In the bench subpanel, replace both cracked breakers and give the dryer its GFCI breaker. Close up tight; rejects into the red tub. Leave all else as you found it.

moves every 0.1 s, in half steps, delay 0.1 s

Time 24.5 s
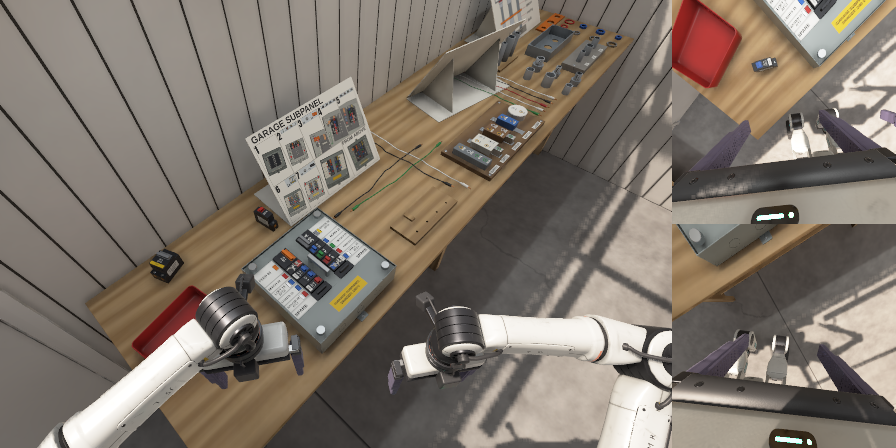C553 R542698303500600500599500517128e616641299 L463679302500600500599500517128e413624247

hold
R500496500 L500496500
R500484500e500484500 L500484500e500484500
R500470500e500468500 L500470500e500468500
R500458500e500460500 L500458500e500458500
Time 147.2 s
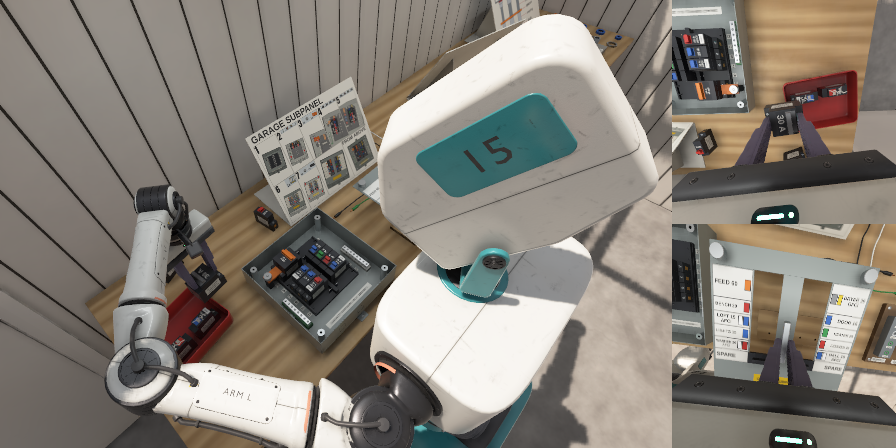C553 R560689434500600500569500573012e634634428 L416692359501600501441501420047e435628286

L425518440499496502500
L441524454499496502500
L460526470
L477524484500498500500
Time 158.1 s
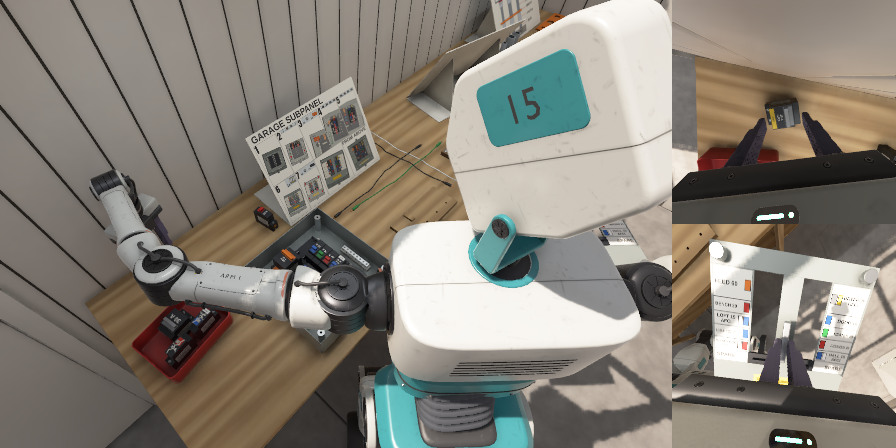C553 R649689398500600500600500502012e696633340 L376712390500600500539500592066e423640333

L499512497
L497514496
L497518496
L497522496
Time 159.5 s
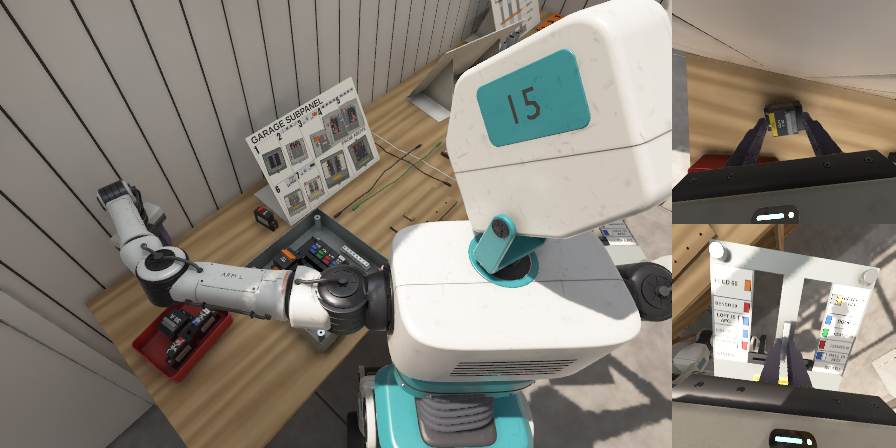C553 R649689398500600500600500502012e696633340 L375720390500600500539500592066e424641333

hold
L500500500500500500460
L500500500500500500490
L500500500500500500490
L498500499500500500490
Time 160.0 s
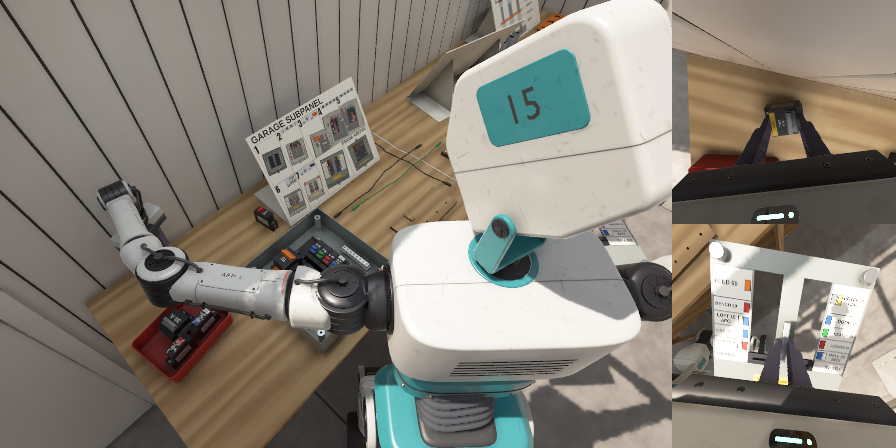C553 R649689398500600500600500502012e696633340 L375720390499600500539500592047e424641333

hold
hold
L500500500
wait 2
L500490500
L500478500
L498460499
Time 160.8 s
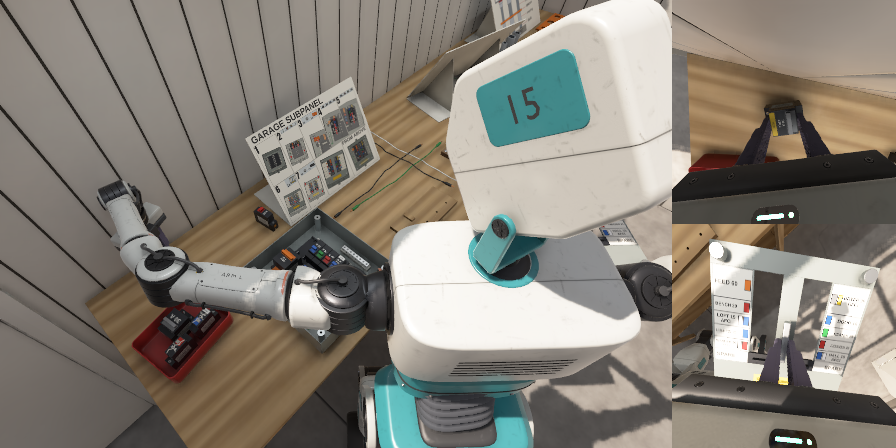C553 R649689398500600500600500502012e696633340 L375719390499600500539501592047e424641333

L499442497
L498426499
L501420498501498498500
L509422500501492498500
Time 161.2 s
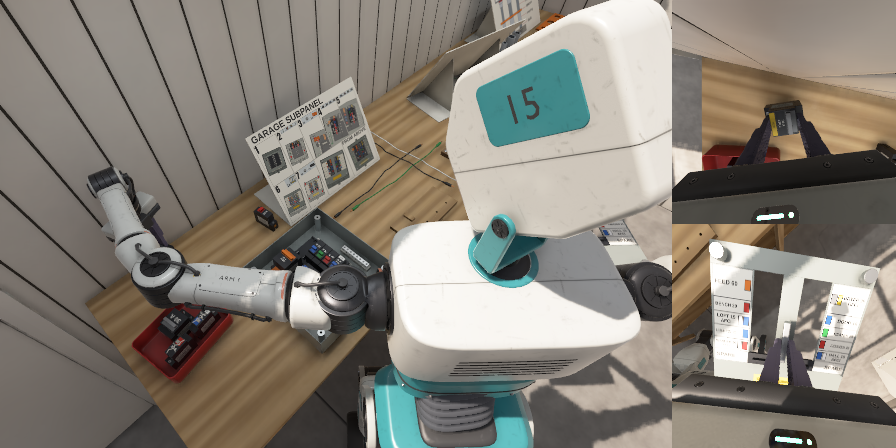C553 R649689398500600500600500502012e696633340 L375710390499600500539501592047e423639332

L521430503500482500500
L543446505500468500500
L563464510500452500500
L583480511500434500500
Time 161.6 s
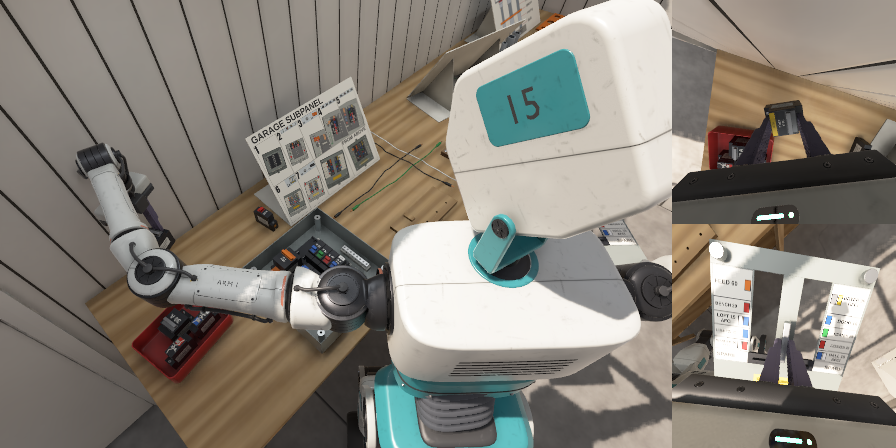C553 R649689398500600500600500502012e696633340 L379694390500600500529500596047e423638329

L601492515501420498500
L610498515501414498500
L612500516501412498500
L612500516500410496500
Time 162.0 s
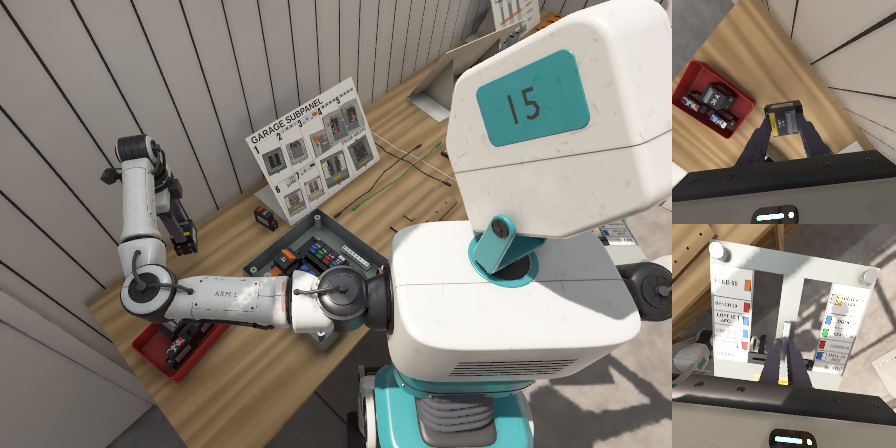C553 R649689398500600500600500502012e696633341 L401690393498600500469499595047e423638323

L612500516500410496500
L614500517501412498500
L615500515501412498500
L615502515502412496500
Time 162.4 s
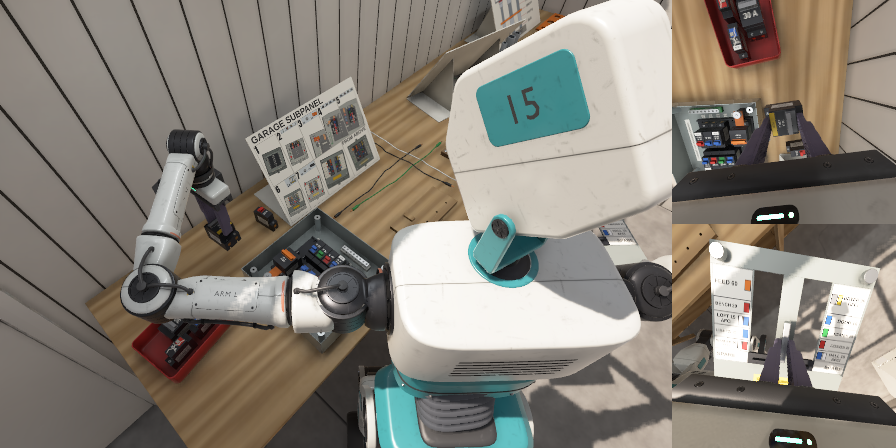C553 R649689398500600500600500502012e696633341 L426690397498600500416499555047e423638324

Re498498499 L614502517502412496500e504488539
L614500517499410497500e508484548
L612498516499410497500e510484553
L606502515501416498500e512484557
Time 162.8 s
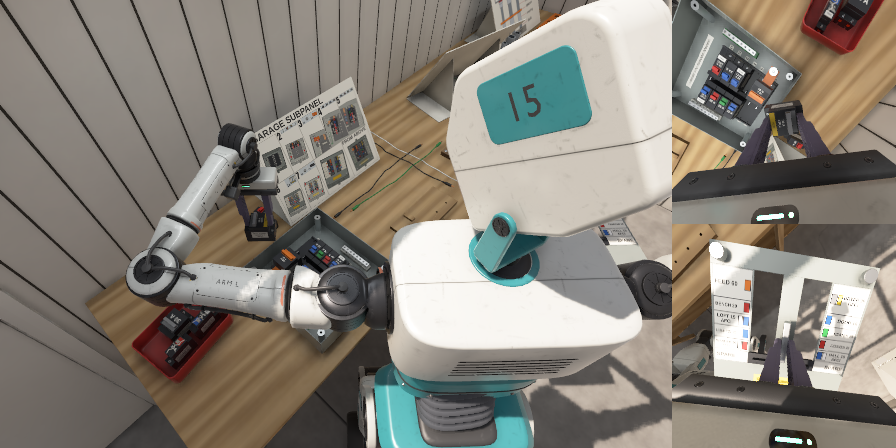C553 R649689398500600500600500502012e696633340 L447690400499600500400499499047e423636332

L599504516501422498500
L579514509501436498500
L558522507501454498500
L534526505501472498500
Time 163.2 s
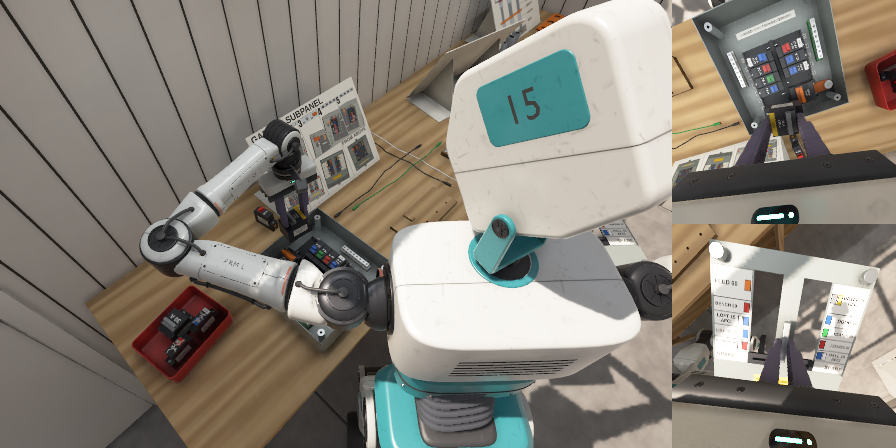C553 R649689398500600500600500502012e696634341 L472691403500600500422500438047e426633344

L517528502501486498500
L504524500
L498516499
L498506499
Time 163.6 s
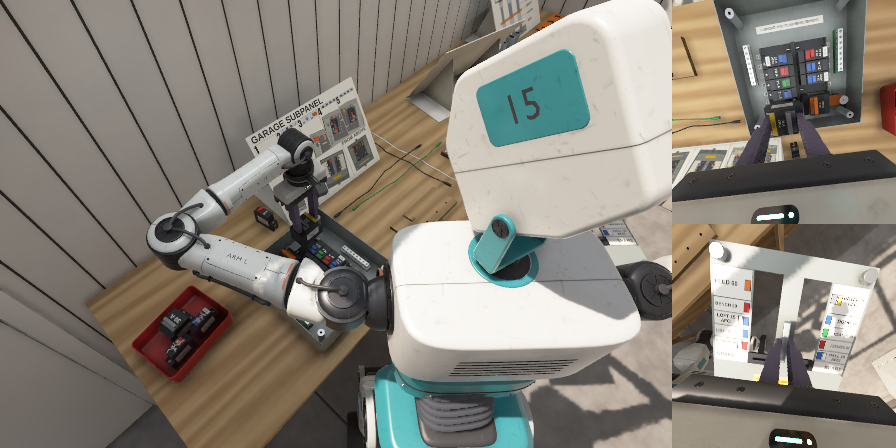C553 R649689398500600500600500502012e696634341 L476697404500600501431501428047e427634347

hold
hold
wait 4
L500502500
L501504498498500499500
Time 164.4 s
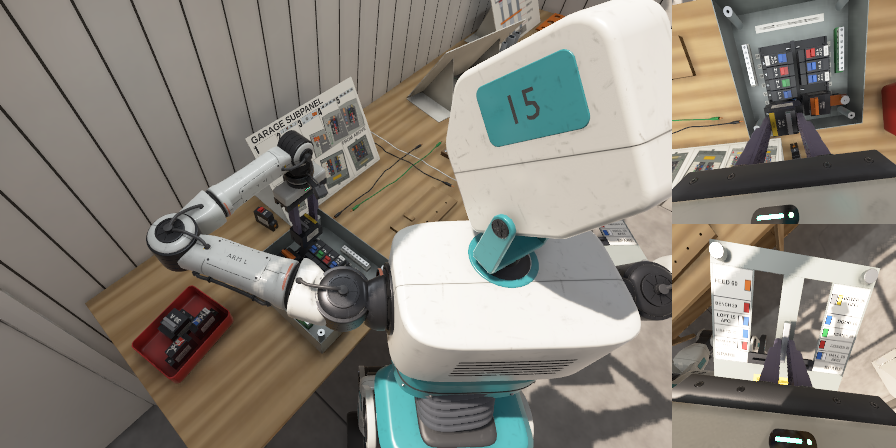C553 R649689398500600500600500502012e696634341 L476698404500600501431501428047e427634347

L499506497
L498506499
L498510499
L501514498
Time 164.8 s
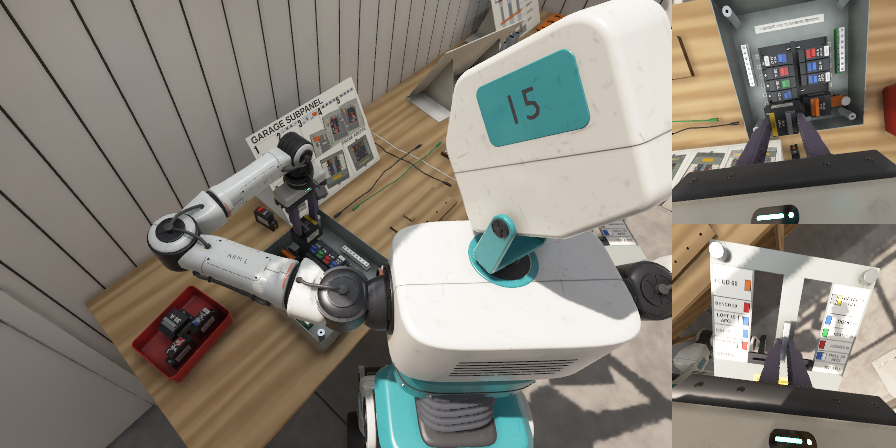C553 R649689398500600500600500502012e696634341 L476700404501600500431500428047e427635347

L501516498
L498518499
L498518499
L498514499
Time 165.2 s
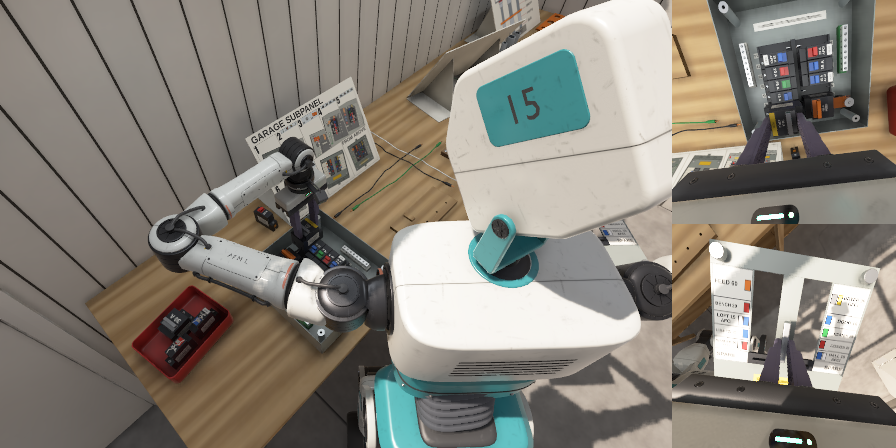C553 R649689398500600500600500502012e696634341 L476704404501600500431500428047e427636347

L501510498
L501506498
hold
hold
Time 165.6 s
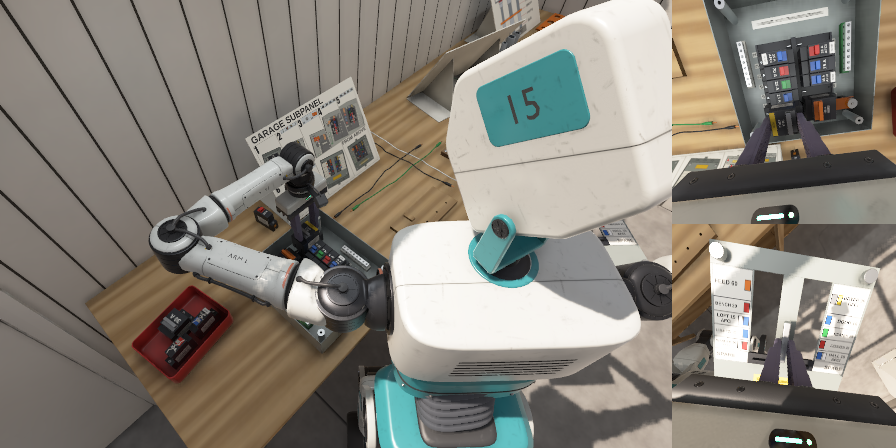C553 R649689398500600500600500502012e696634341 L477707404501600500431500428047e427637347

hold
L498502499
L498506499
L498510499
L500516500
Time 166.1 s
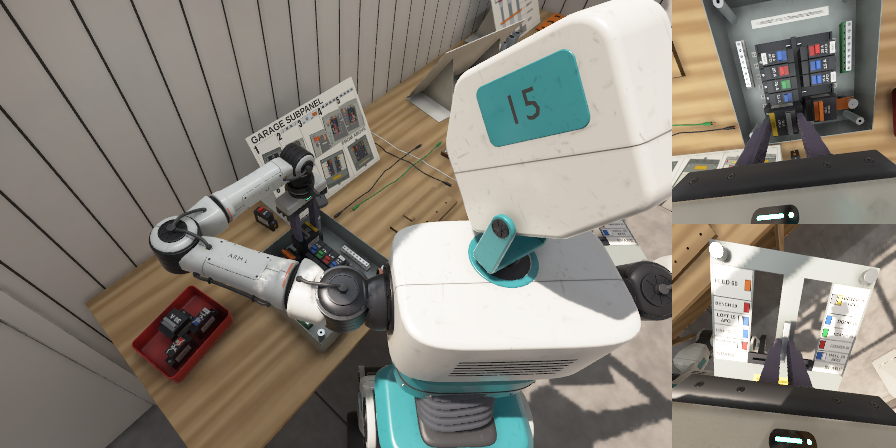C553 R649689398500600500600500502012e696634341 L476707404501600500431500428047e427637347

L500522500
L499524497
L498524499
L498522499
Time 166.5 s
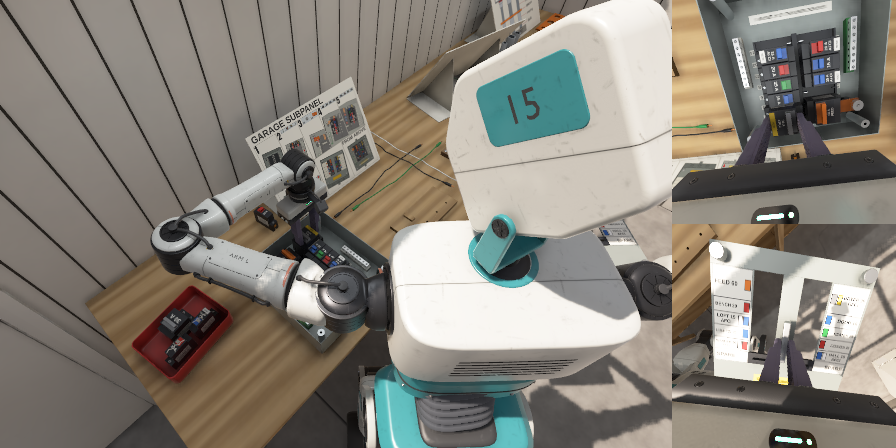C553 R649689398500600500600500502012e696634341 L476711404501600500431500428047e427638347

L501518498
L500514500
L500508500
L500504500
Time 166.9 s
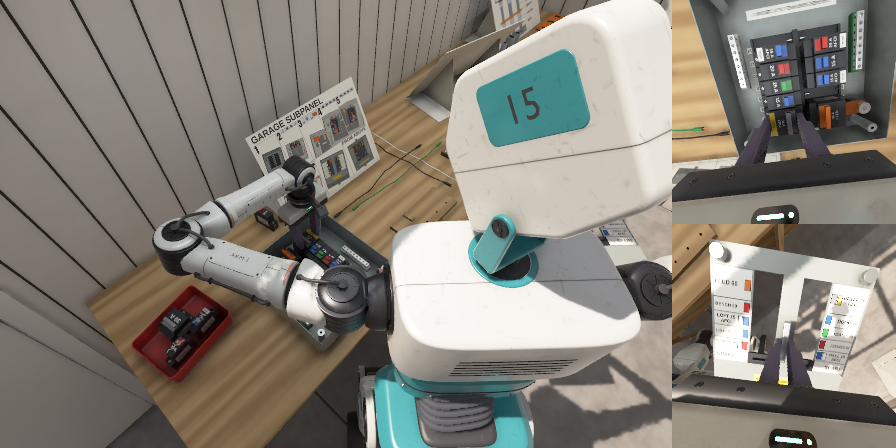C553 R649689398500600500600500502012e696634341 L476717404501600500431500428047e427639347

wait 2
L499508497
L499512497
L499518497
L499524497
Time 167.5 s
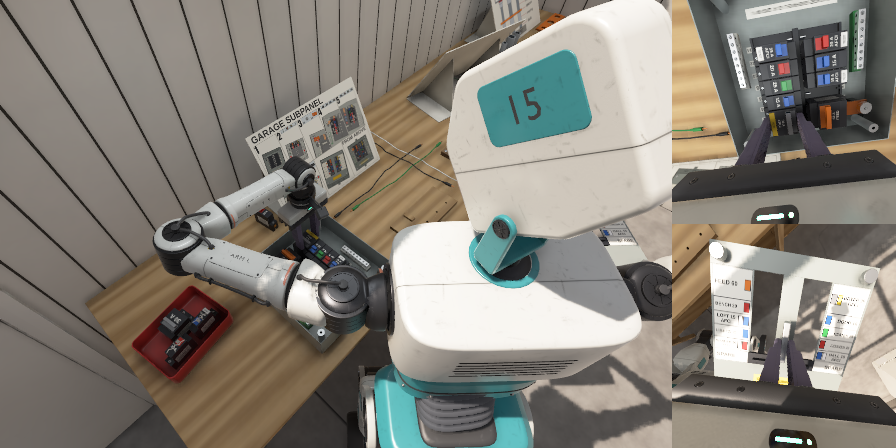C553 R649689397500600500600500502012e696634341 L476717404500600500431501428047e427639347

L500526500
L500528500
hold
hold
L498522499
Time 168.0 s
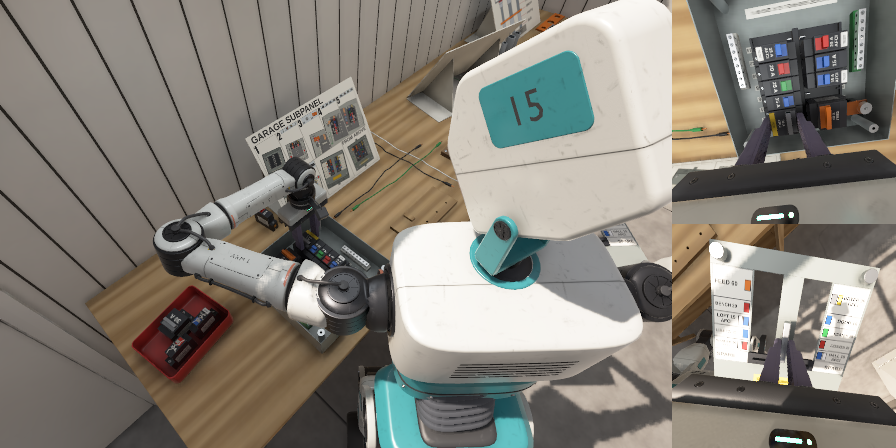C553 R649689397500600500600500502012e696634341 L476717404501600500431501428047e427639348

L500514500
L500506500
L500500500
L500496500
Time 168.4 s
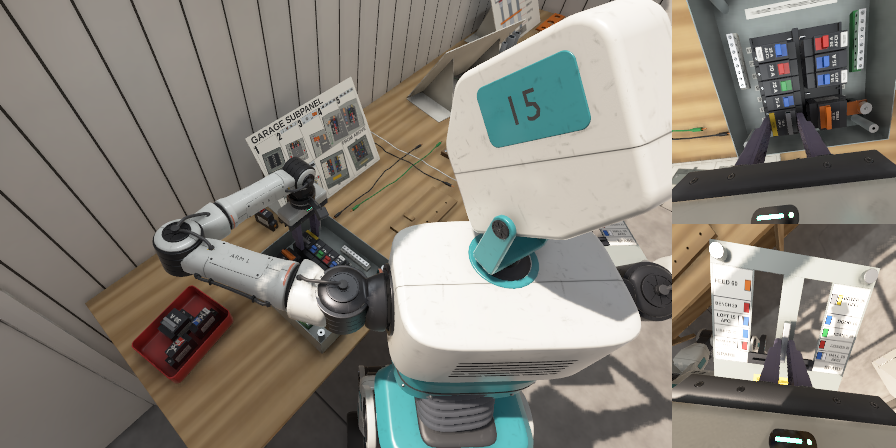C553 R649689397500600500600500502012e696634341 L476717404501600500431501428047e427640347

L500492500
Le503488506
hold
hold
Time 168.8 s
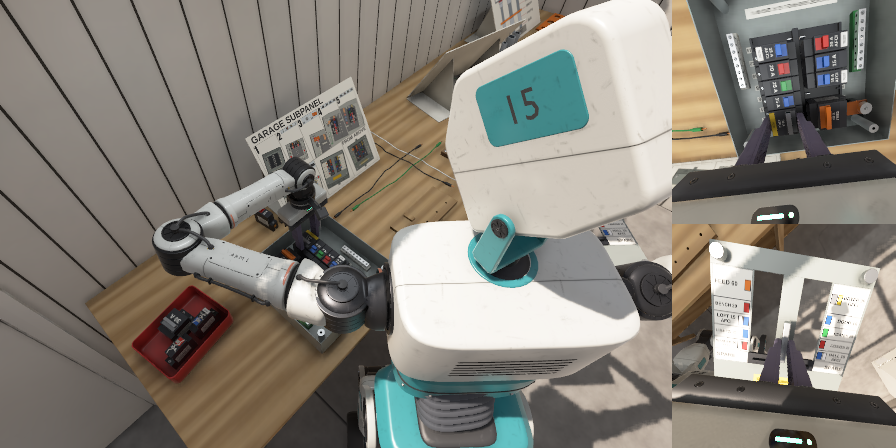C553 R649689398500600500600500502012e696634341 L476717404501600500431501428047e427639347

L500496500
L500498500
hold
hold
L500500500497500501519
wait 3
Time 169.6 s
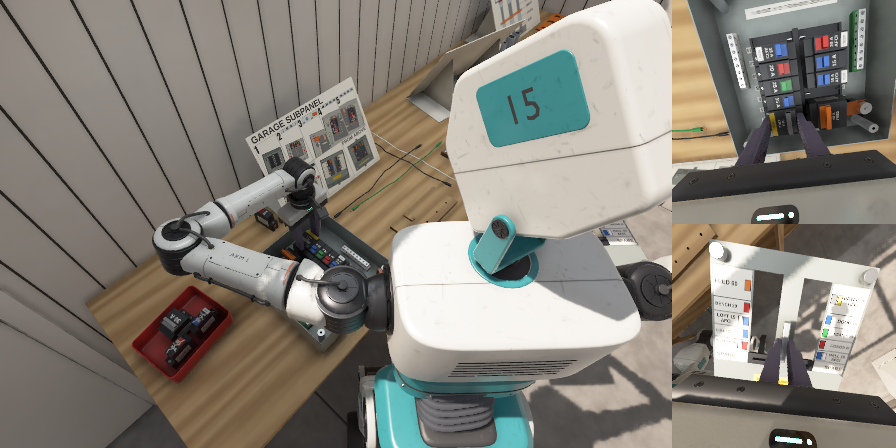C553 R649689397500600500600500502012e696634341 L476717404501600500431501428047e427639347

hold
hold
L497496496500500500500
L499486497
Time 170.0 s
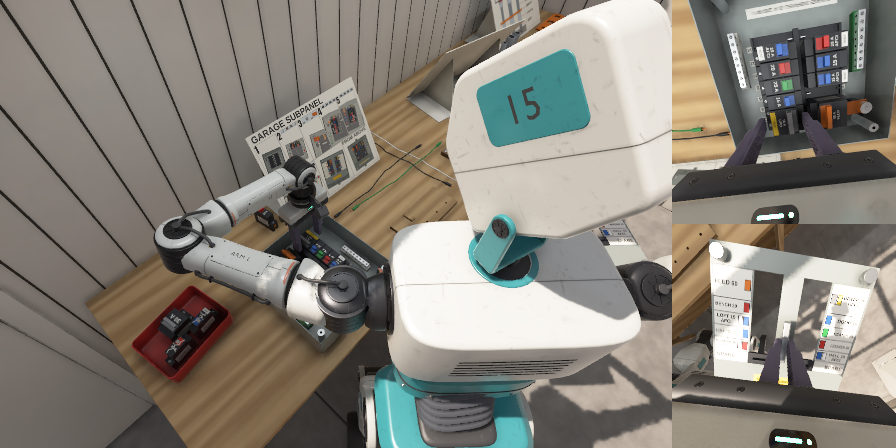C553 R649689398500600500600500502012e696634341 L477717404500600499431500428066e428639348

L494474503500508500500
L483466511500520500500
L468466526500538500500
L451472539500560500500
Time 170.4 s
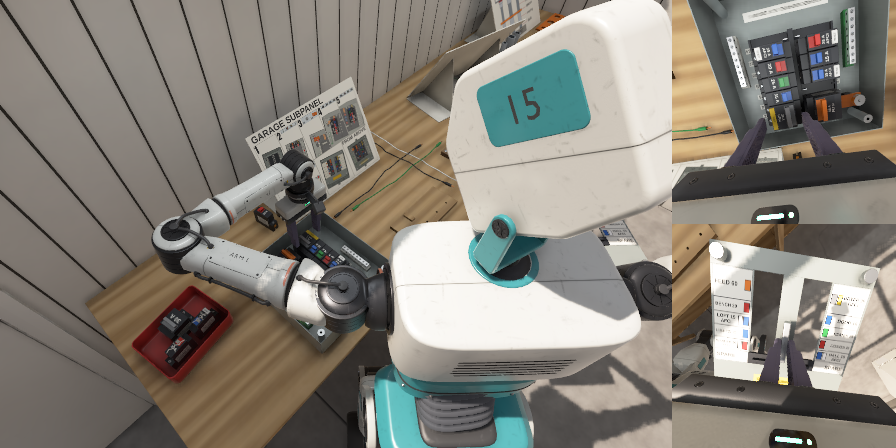C553 R649689398500600500600500502012e696634341 L475712405500600499426500433066e427638347

L436482549500578500500
L427492558500590500500e505492512
L423500560500596500500e510490524
L421502561500598500500
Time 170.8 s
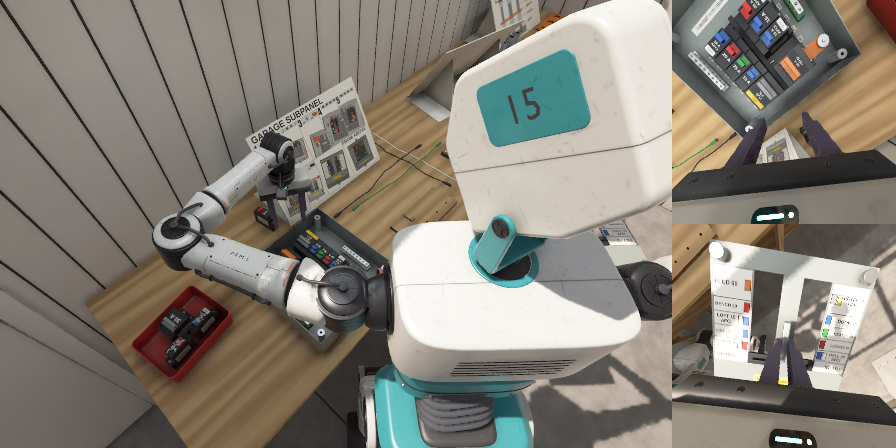C553 R649689398500600500600500502012e696634341 L462708416500600499402500482066e428637349

L427506558502590501500
L439514549502576501500
L453520536502556501500
L472522521502534501500
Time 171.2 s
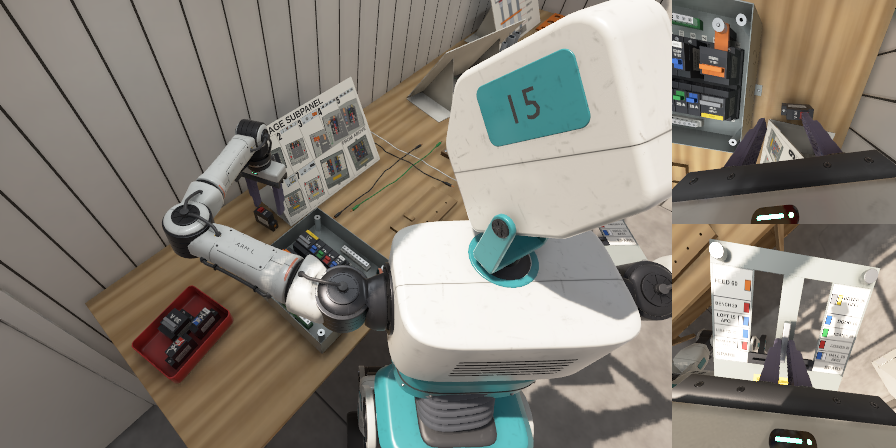C553 R649689398500600500600500502012e696634341 L448708427500600499409501541066e431637356

L487518511502516501500
L494510503502506501500
hold
hold
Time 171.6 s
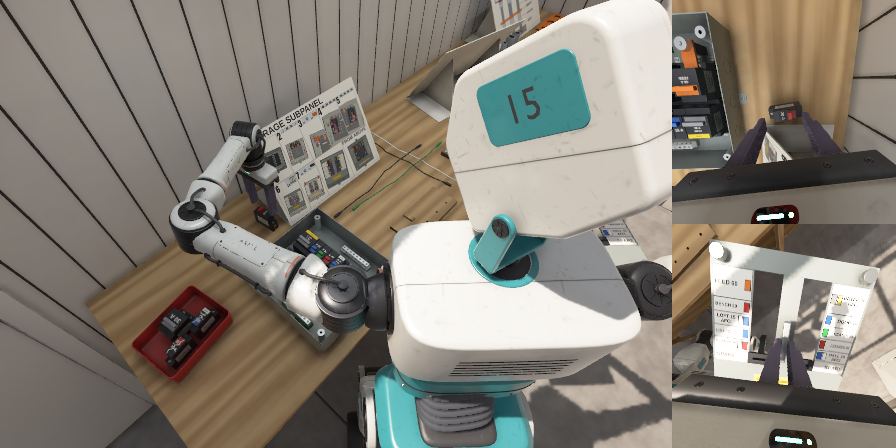C553 R649689398500600500600500502012e696634341 L443713432500600499420501561066e432638358

hold
hold
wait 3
L498504499
L498506499
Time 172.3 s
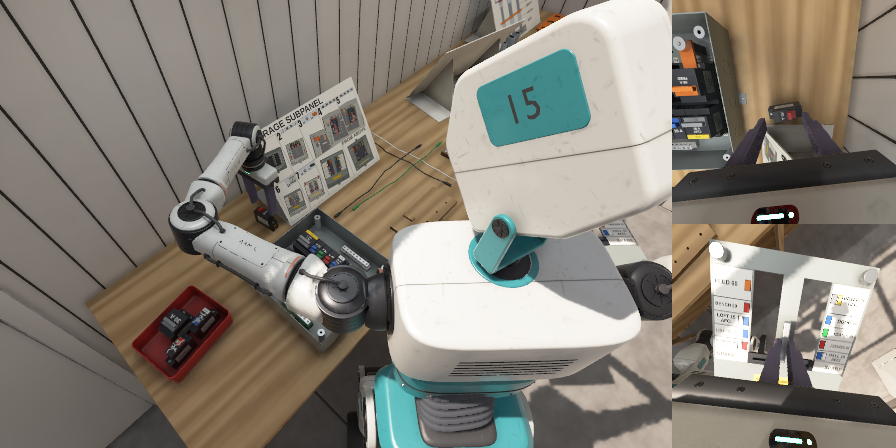C553 R649689398500600500600500502012e696634341 L443713432500600500420500560066e432638358

L498512499500498500500
L498516499
L496520498
L496522498500498500500
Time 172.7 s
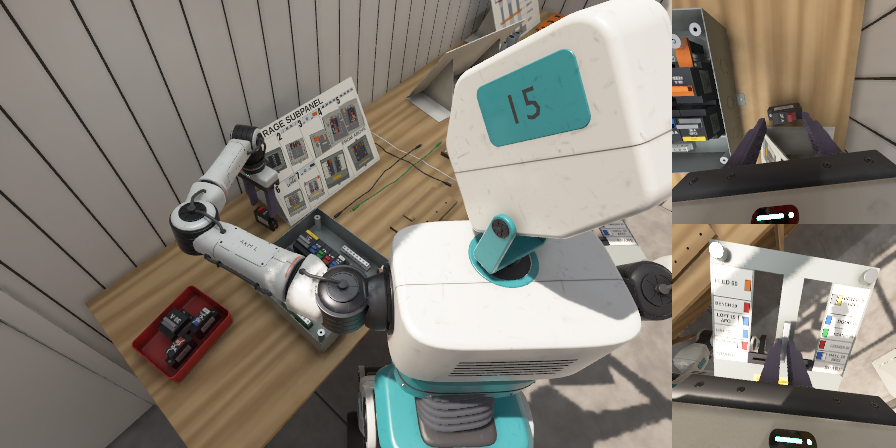C553 R649689398500600500600500502012e696634341 L442715431500600499420500560066e432639358

L496520498
L498516499503498499500
L498512499
L499508497
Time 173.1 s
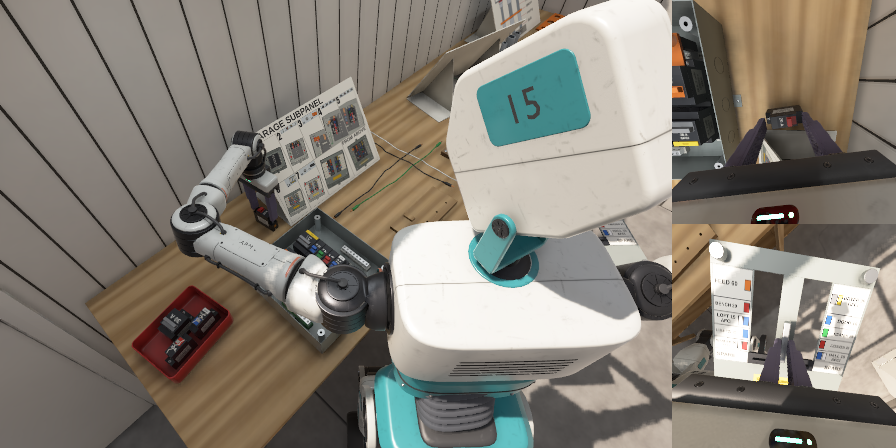C553 R649689398500600500600500502012e696634341 L442720431500600500419500559066e432640358

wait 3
L500498500500500500460
L500500500500500500460
L498500499500500500460
L498500499
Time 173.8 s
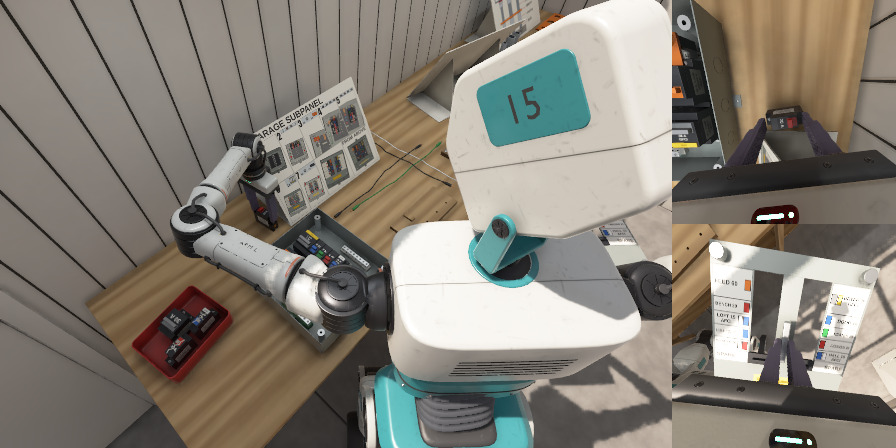C553 R649689398500600500600500502012e696634341 L442720431500600500419500559066e432640357

L498500499500500500460
L500500500500500500490
L500500500500500500490
L500500500500500500490
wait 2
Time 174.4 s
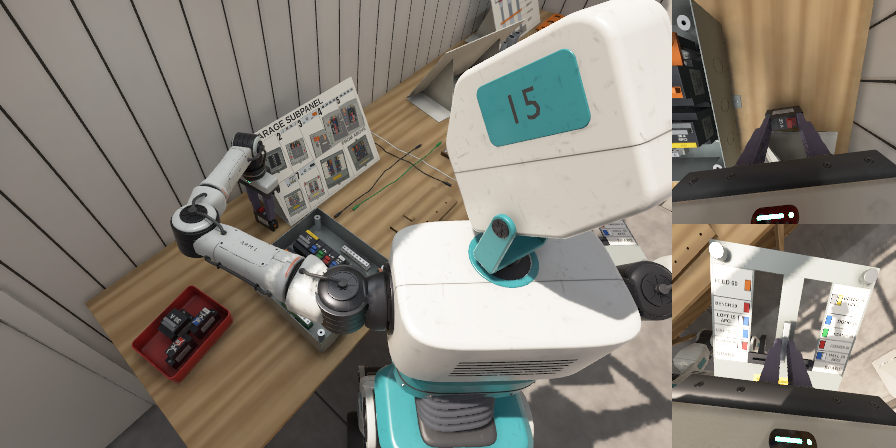C553 R649689398500600500600500502012e696634341 L442720431500600500419500559047e432640358

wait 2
L498488499
L498474499
L498454499
L501438498
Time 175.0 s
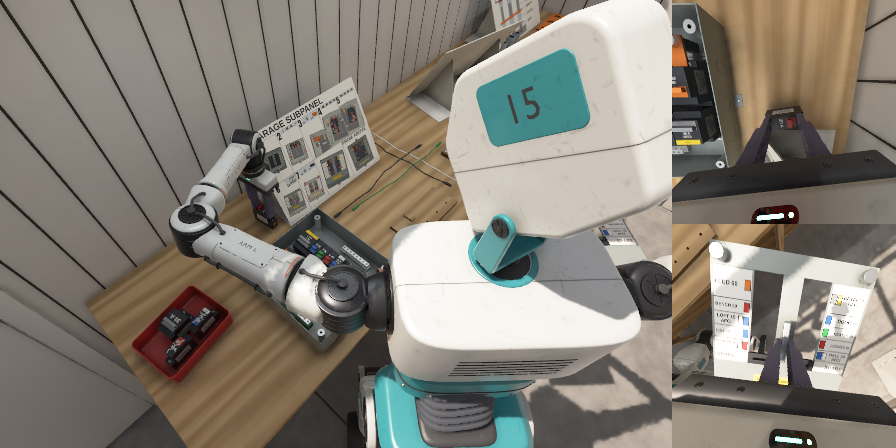C553 R649689398500600500600500502012e696634341 L442716431500600500419500559047e432640357

L504424497
L509422491
L526434482
L542450473e494482485
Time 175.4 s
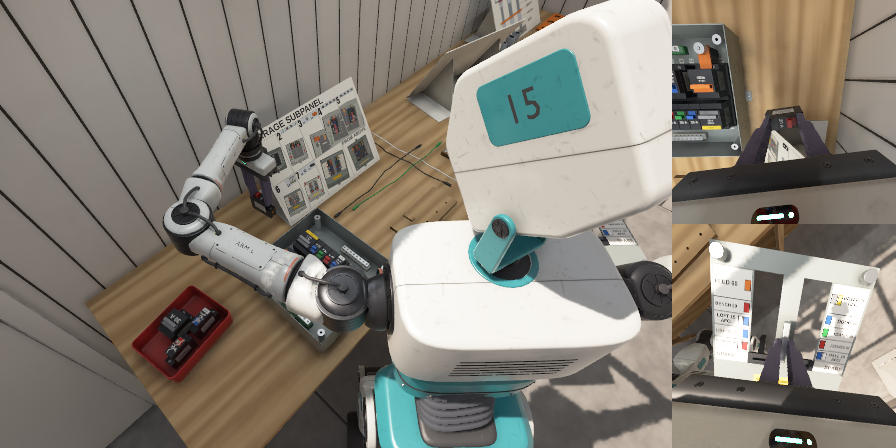C553 R649689398500600500600500502012e696634341 L444700430500600501419499559047e431636356

L565468465e495486488
L585482462e498492495
L596492466e503494504
L604494473e510492519
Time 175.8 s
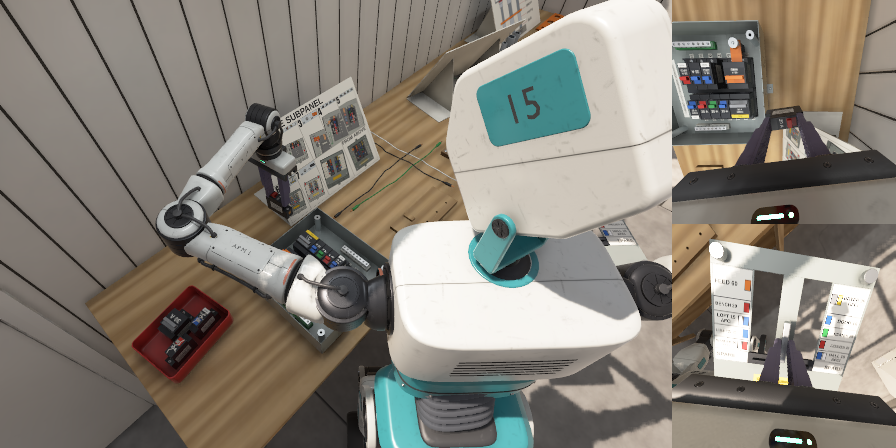C553 R649689397500600500600500502012e696634341 L459694422499600501419499559047e430633353

L607494479
L608496482
L608496482
L606496481
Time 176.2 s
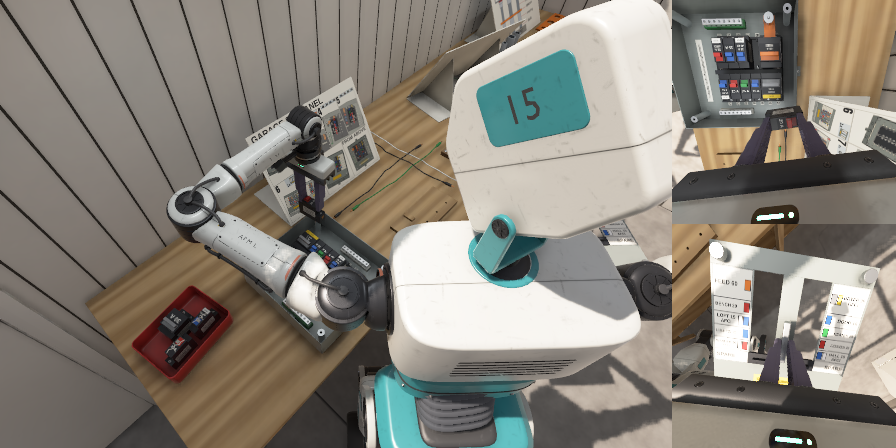C553 R649689398500600500600500502012e696634341 L483693418499600500419499559047e433631360

L595496481
L581496485e532488541
L559498489e527488531
L535498494e517492519
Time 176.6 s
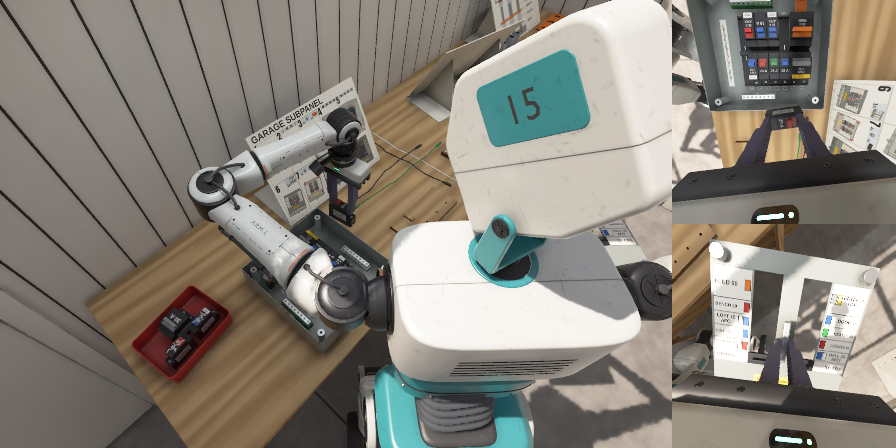C553 R649689398500600500600500502012e696634341 L503693414499600500419499559047e441629370

L515498497
L505498498
hold
hold
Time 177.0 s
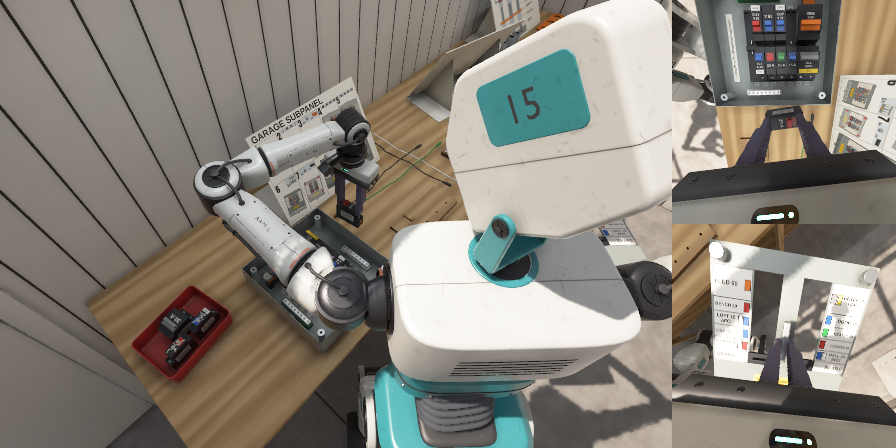C553 R649689398500600500600500502012e696634341 L506693414500600500419500559047e443628372

hold
hold
L496498498
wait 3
L498500499 B500500503
B500500511
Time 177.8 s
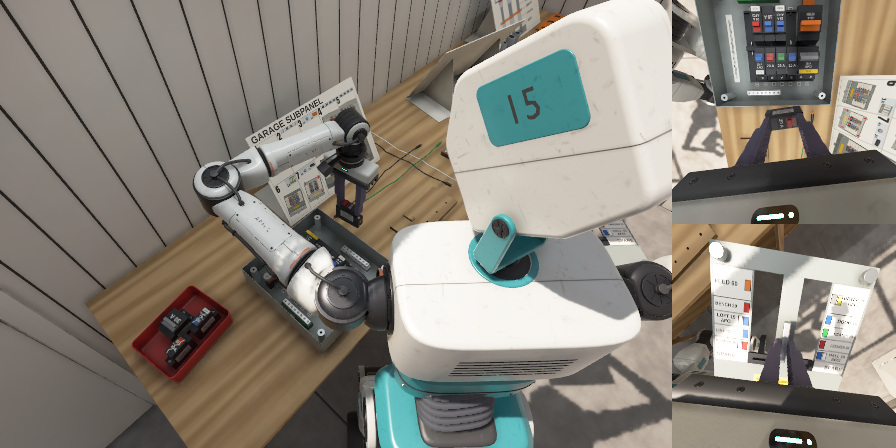C553 R649689398500600500600500502012e696634341 L506692414500600500419500559047e443628372

B500500522
R497492501 B500500533
B500500543
L497498498 B500500552
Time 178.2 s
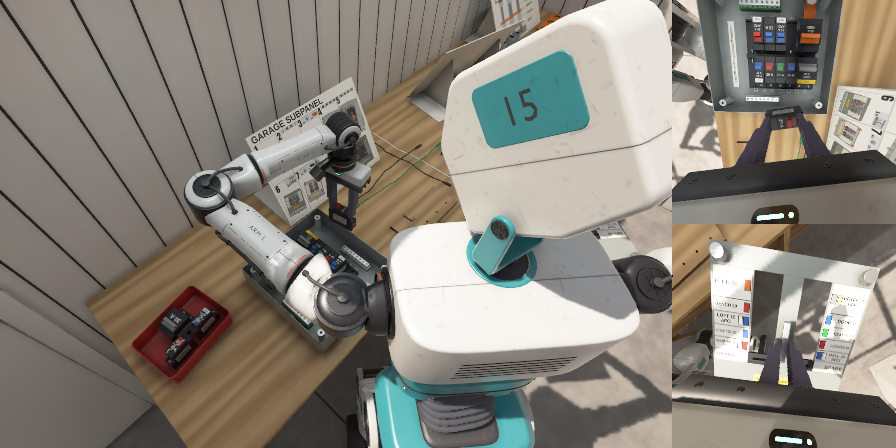C553 R643689403500600500600500508012e694634349 L499693410500600500415500553047e439628365

R498492499 B500500561
R497492500 B500500568
B500500572
B500500575
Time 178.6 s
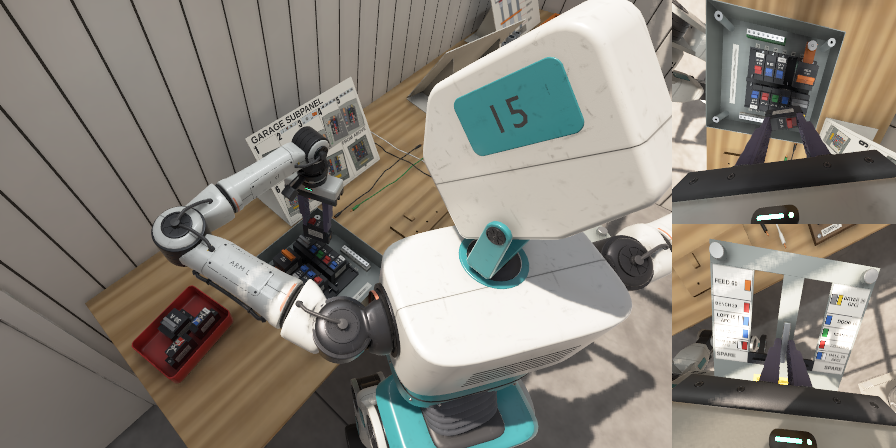C553 R625689416500600500596500526012e685634373 L482692397500600500407500537047e431628341

L500500497500498500500 B500500577
B500500577
L499500498 B500500575
B500500571
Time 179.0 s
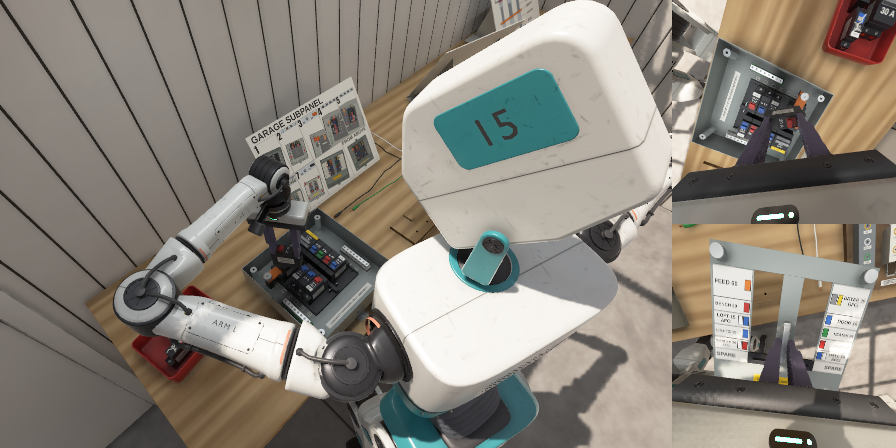C553 R602689427500600500589500546012e667634400 L466693379500600500401500517047e427628310

B500500565
B500500558
R501492497 B500500550
B500500541
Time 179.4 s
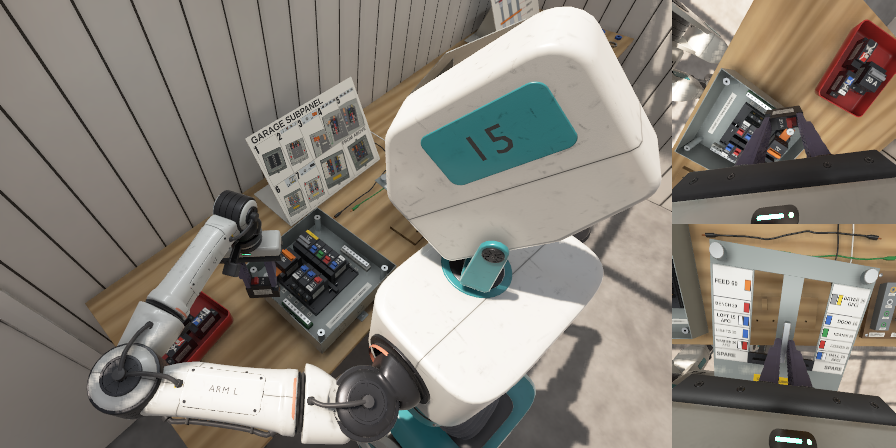C553 R573689434500600500576500565012e646634420 L452693355500600500400500493047e430628283

R502492499 L501498502 B500500531
B500500520
L502498499500502500500 B500500509
R504492499 L502498499
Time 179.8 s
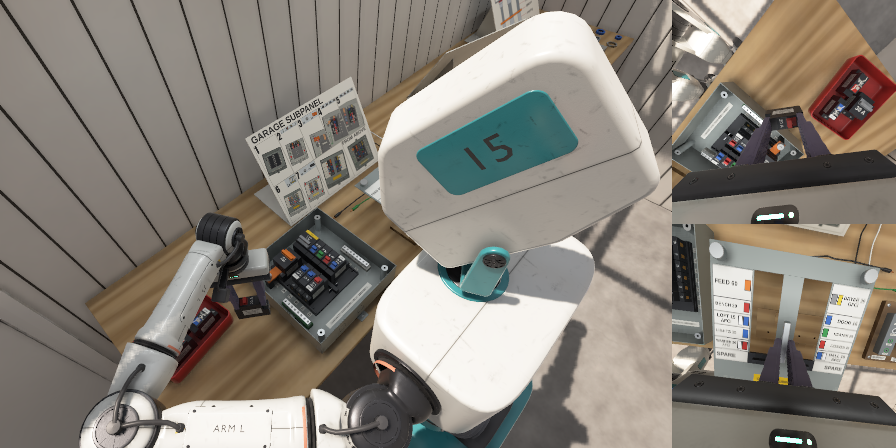C553 R561689434500600500569500572012e635634427 L448693344500600500401500484047e433628271

hold
hold
hold
L504498505500512500500
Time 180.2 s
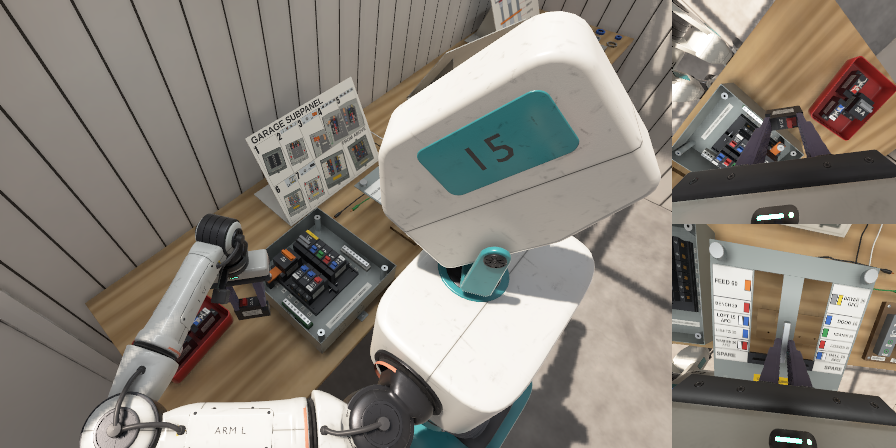C553 R561689434500600500569500572012e635634427 L449692344500600500401500484047e433628270

L508498512500526500500
L513498523500546500500
L518498532500564500500
L522496541500580500500
